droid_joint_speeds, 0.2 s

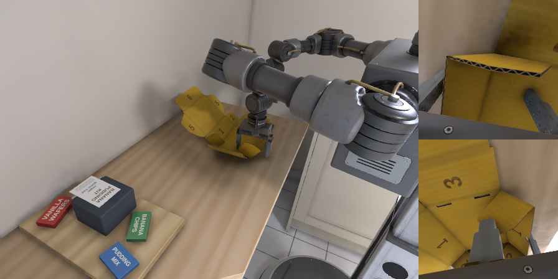R joints 87 36 -95 102 -62 13 54, 500 -138 982, -10 45 -89, -97 -24 -1, 0. L joints 97 0 -116 103 -62 2 117, 434 18 921, -1 -1 -100, 97 25 -1, 108. Torso joints 793. Base. Camera 49 785 1517, 52 -66 -55, -77 -63 3

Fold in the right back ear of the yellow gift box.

[0.05, 0.10, -0.01, -0.86, 0.01, 0.58, -0.79, 1.00, 0.00, 0.01, 0.00, 0.00, 0.00, 0.00, 0.00, 0.02, 0.000, 0.000, 0.000, 0.00]
